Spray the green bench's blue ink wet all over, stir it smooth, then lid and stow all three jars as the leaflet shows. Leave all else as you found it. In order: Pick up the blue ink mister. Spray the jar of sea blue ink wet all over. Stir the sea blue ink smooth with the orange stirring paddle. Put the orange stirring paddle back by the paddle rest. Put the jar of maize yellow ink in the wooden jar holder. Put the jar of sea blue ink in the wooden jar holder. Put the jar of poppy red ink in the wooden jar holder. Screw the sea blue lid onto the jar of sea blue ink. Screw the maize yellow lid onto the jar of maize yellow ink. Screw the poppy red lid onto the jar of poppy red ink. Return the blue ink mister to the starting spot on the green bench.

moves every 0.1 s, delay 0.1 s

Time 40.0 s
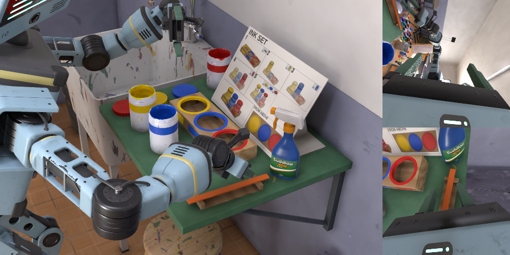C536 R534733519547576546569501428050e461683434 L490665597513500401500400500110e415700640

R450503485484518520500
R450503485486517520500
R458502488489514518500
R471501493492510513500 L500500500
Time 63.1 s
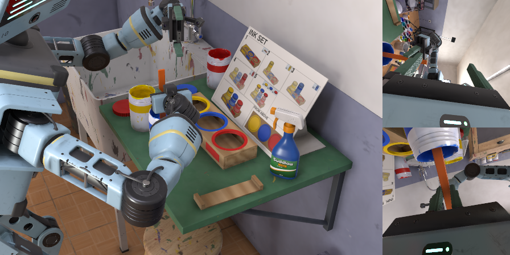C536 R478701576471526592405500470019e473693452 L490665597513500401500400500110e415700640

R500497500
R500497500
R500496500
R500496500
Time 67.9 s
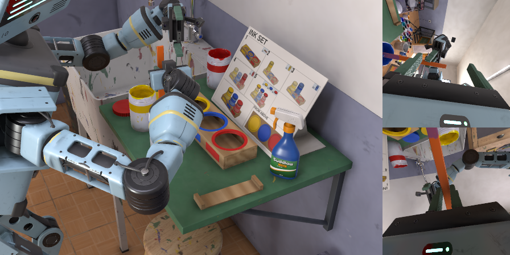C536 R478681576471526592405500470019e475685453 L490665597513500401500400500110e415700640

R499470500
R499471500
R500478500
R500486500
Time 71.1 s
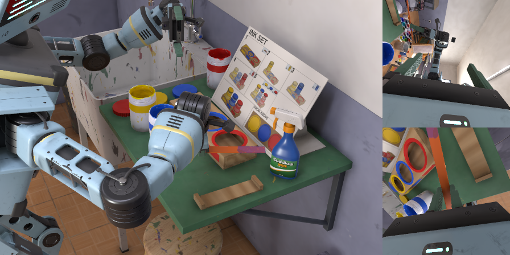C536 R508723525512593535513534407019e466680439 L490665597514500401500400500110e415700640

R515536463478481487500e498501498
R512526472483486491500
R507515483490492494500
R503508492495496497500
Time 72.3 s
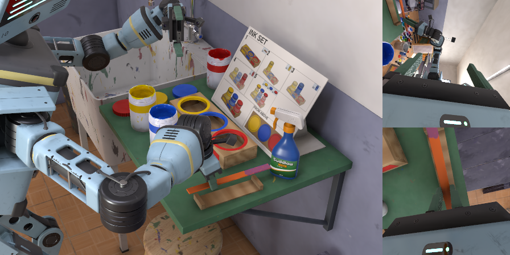C536 R514738510523597511541500409019e464682437 L490665597513500401500400500110e415700640

hold
hold
hold
hold
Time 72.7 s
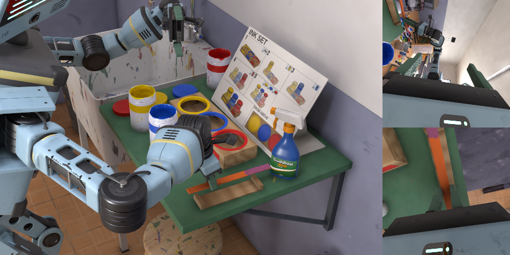C536 R514738510523597511541500409019e464682437 L490665597513500401500400500110e415700640

hold
hold
hold
hold
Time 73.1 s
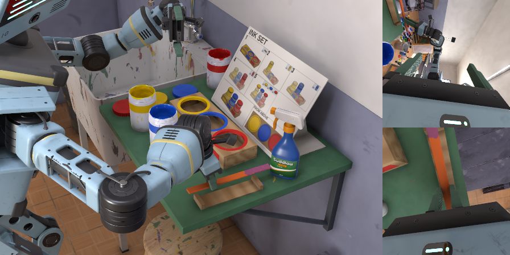C536 R514738510523597511541500409019e464682437 L490665597513500401500400500110e415700640

hold
hold
hold
hold
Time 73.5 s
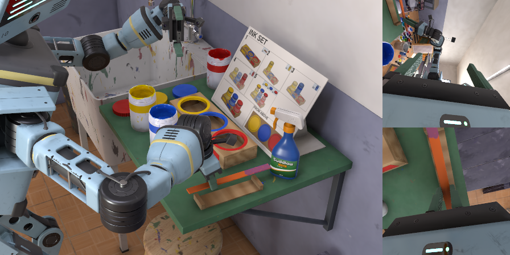C536 R514738510523597511541500409019e464682437 L490665597513500401500400500110e415700640

hold
hold
hold
hold
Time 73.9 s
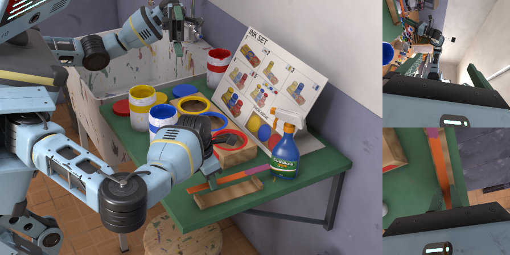C536 R514738510523597511541500409019e464682437 L490665597513500401500400500110e415700640

hold
hold
hold
hold
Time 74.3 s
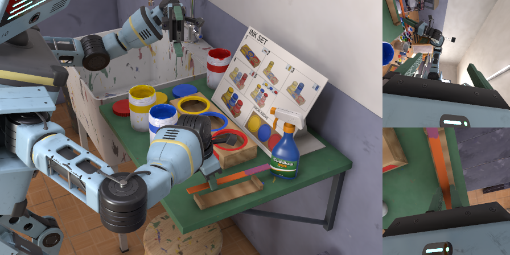C536 R514738510523597511541500409019e464682437 L490665597513500401500400500110e415700640

hold
hold
hold
hold
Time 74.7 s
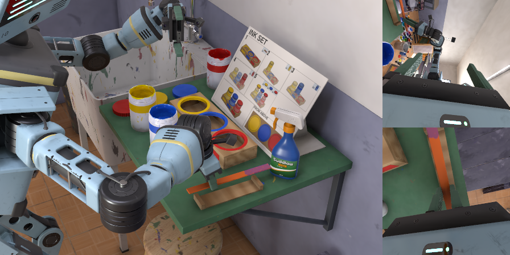C536 R514738510523597511541500409019e464682437 L490665597513500401500400500110e415700640

hold
hold
hold
hold
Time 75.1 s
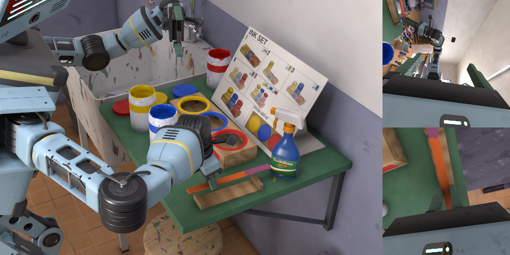C536 R514738510523597511541500409019e464682437 L490665597513500401500400500110e415700640

hold
hold
hold
R500504500
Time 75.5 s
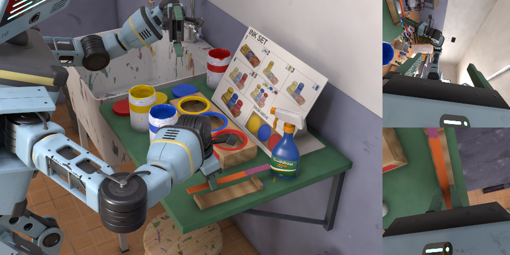C536 R514738510523597511541500409019e464682437 L490665597513500401500400500110e415700640

R500509500
R500515501
R500519501
R500518501
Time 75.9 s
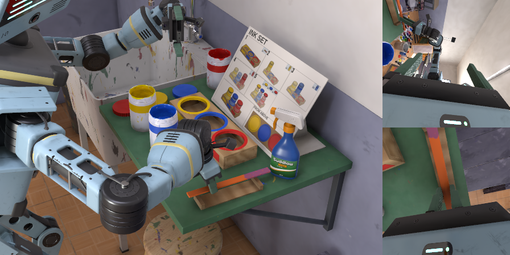C536 R514743511523597510541500409019e464683438 L490665597513500401500400500110e415700640

R500513500
R500508500
R500505500
hold
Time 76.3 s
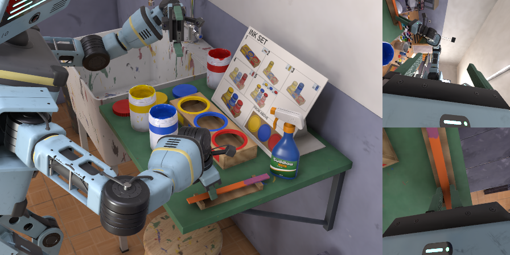C536 R514748511523597510541500409019e465685438 L490665597513500401500400500110e415700640

hold
hold
hold
hold
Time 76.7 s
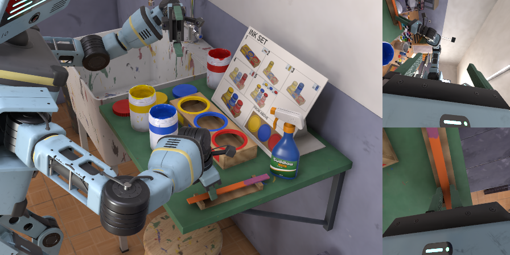C536 R514748511524597510541500409019e465685438 L490665597513500401500400500110e415700640

hold
hold
hold
hold
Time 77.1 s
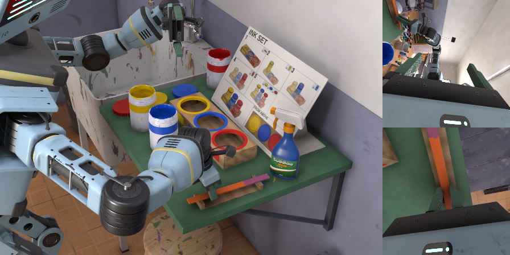C536 R514748511524597510541500409019e465685438 L490665597513500401500400500110e415700640

hold
hold
hold
hold
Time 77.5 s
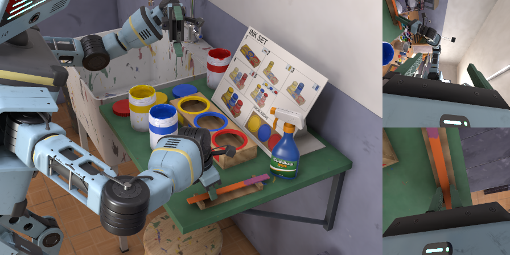C536 R514748511524597510541500409019e465685438 L490665597513500401500400500110e415700640

hold
hold
hold
hold
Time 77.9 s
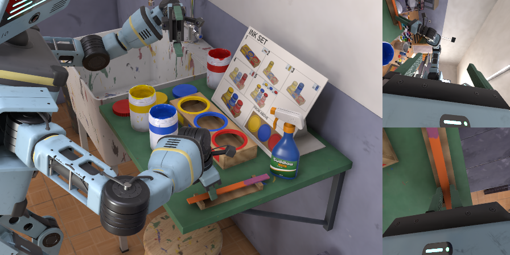C536 R514748511524597510541500409019e465685438 L490665597513500401500400500110e415700640

hold
hold
hold
hold
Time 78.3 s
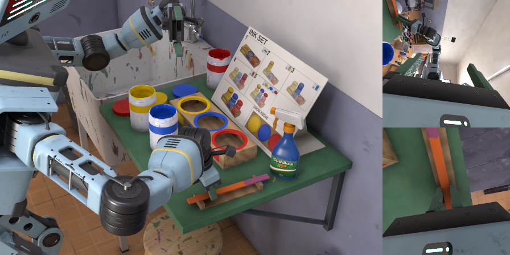C536 R514748511524597510541500409019e465685438 L490665597513500401500400500110e415700640

hold
hold
hold
hold
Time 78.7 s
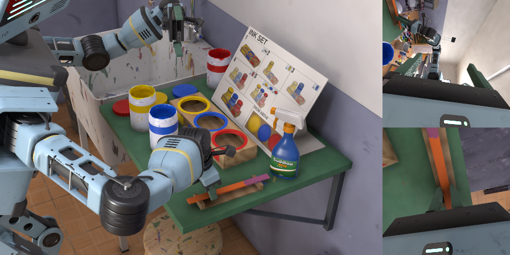C536 R514748511524597510541500409019e465685438 L490665597513500401500400500110e415700640

hold
hold
hold
hold
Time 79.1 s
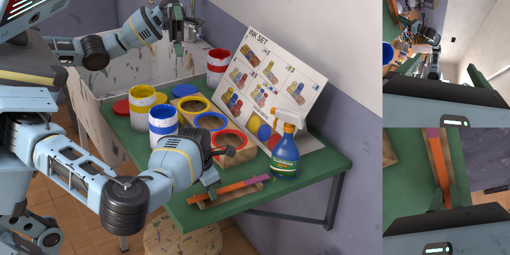C536 R514748511524597510541500409019e465685438 L490665597513500401500400500110e415700640

hold
hold
R500501500500500500526
hold
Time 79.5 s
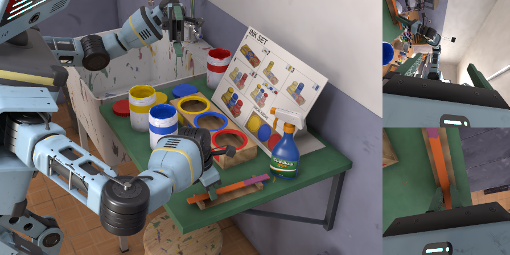C536 R514748511524597510541500409019e465685438 L490665597513500401500400500110e415700640

hold
hold
hold
hold
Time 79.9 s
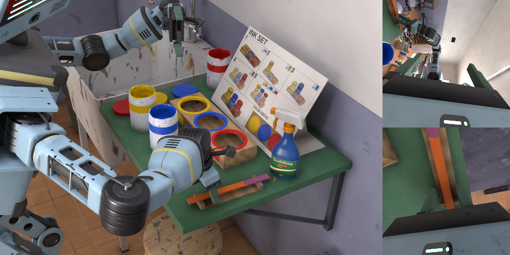C536 R514748511523597510541500409045e465685438 L490665597513500401500400500110e415700640

hold
hold
R500499499
R499495499
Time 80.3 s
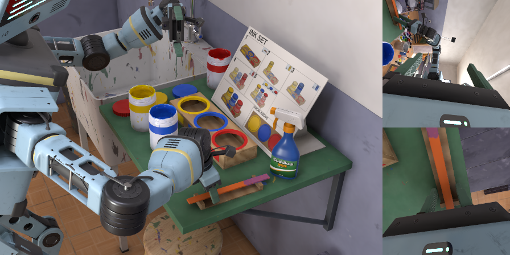C536 R514748511524597510541500409045e465685438 L490665597513500401500400500110e415700640

R497487499
R493475497 L500499500
R492470496 L500497500
R494476497 L500492500
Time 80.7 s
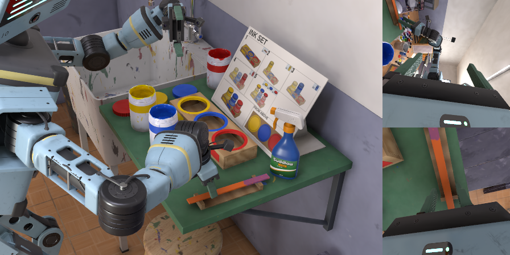C536 R512740510524597511541500409045e463683437 L490665597514500401500400500110e415700640

R497486498 L500488500
R499494500 L500483500
L500482500
L500487500
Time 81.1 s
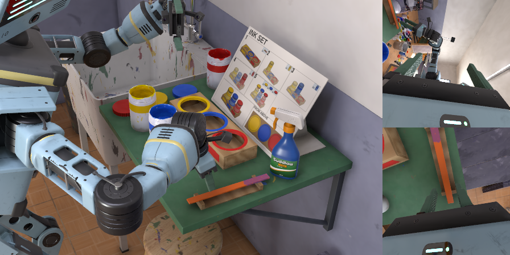C536 R511735509524597511541500409045e462681435 L490659597513500401500400500110e416697640

R500500500 L500493500
hold
hold
hold
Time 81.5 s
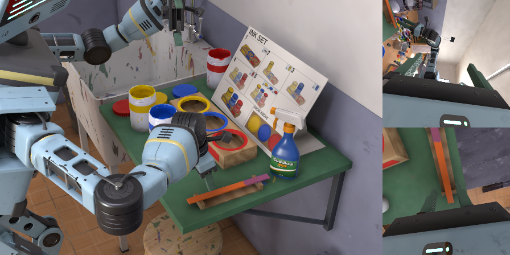C536 R511735509523597511541500409045e462681435 L490656597513500401500400500110e416694640

hold
hold
hold
hold
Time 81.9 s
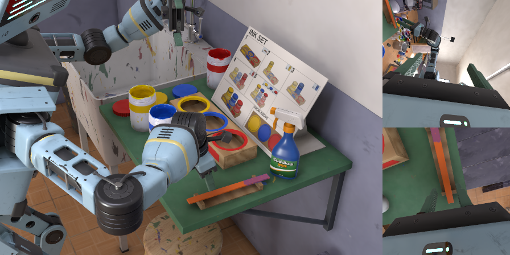C536 R511735509523597511541500409045e462681435 L490656597513500401500400500110e416695639

B500501498
B500504489
B499509475
B499513460
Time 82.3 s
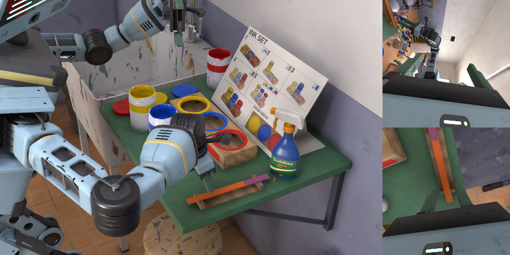C536 R510735507524597510539500408045e461681435 L491656595511500401500400500110e417695639

B499517448
L500500500 B499521439
B499524432
B500525427
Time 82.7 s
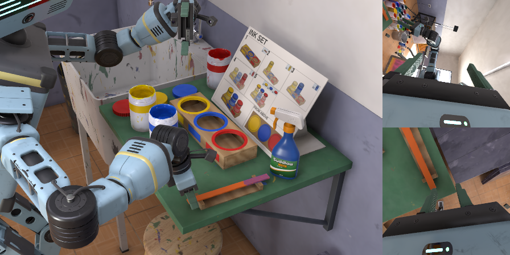C536 R498735490525597506523500403045e441681427 L494656580495500400500400500110e428694636

B500525427
B500523430
B499521435
B499519444
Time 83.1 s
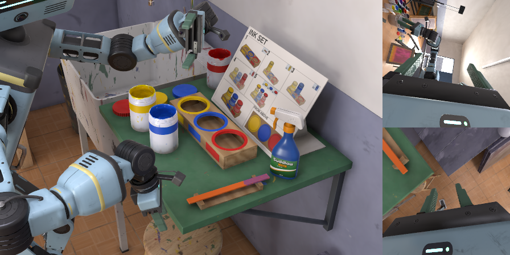C536 R479735471526597501502500400045e409681422 L494656560473500404500400500110e442694628

B499515455
B500510469
B500506483
hold
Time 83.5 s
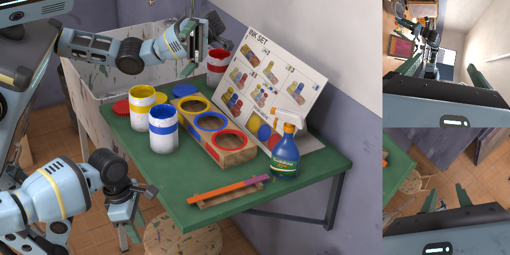C536 R466735462526597497490500401045e389681422 L492656548462500408500400500110e450694622

hold
hold
hold
hold
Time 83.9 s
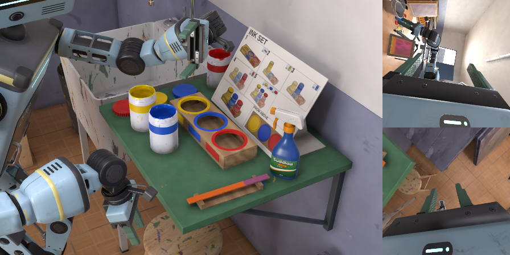C536 R466735461526597497489500401045e387681422 L493656548462500408500400500110e450694621

hold
L496503501504500503500
L491508503509501507500
L484514506517501512500
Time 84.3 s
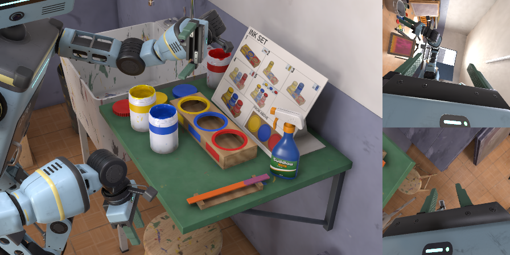C536 R466735461526597497489500401045e387681422 L491657548462503408503400496110e450695622

L478519509524501517500
L476522511529499521500
L477524513531496522500
L478524515531493521500
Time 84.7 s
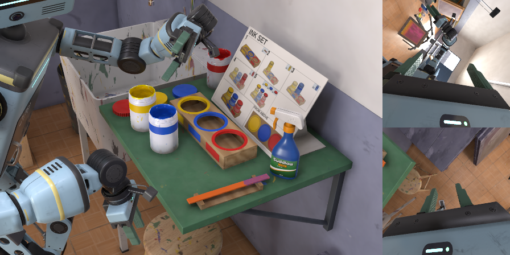C536 R466735461526597497489500401045e387681422 L482666552459525413529413461110e450697628

L480525517531491520500e499497525
L482526519531488519500
L484527520530485519500
L485527521529482518500
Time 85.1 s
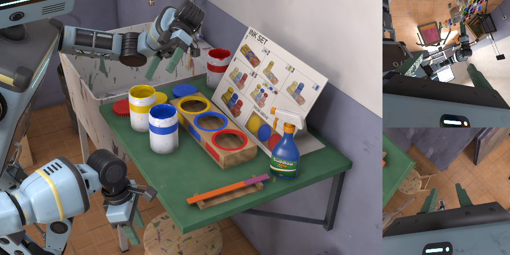C536 R466735461526597497489500401045e387681422 L474677560461551424559451436110e449697639

L487526521529480516500
L488524522529478515500
L489523523528475514500e495486528
L491521524526473512500e494481532
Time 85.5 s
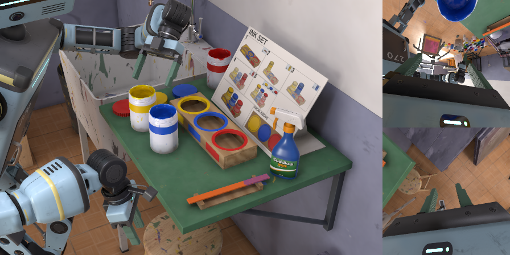C536 R466735461526597497489500401045e387681422 L468688569467572439585495448110e448696649

L491519526525471511500e494483527
L491518526524470510500e494488521
L493516525523468509500e494488518
L494515525521466507500e492481521
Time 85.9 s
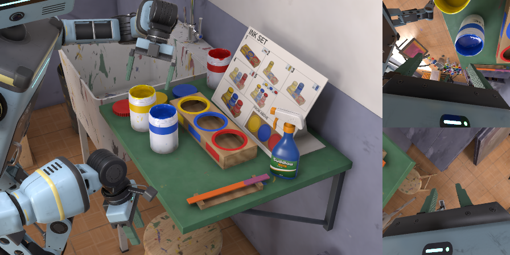C536 R466735461526597497489500401045e387681422 L464697580478588457598521493110e445689661

L494515526520465506500e491478522
L494515526519464505500
L494517526518464503500
L494515525517463501500
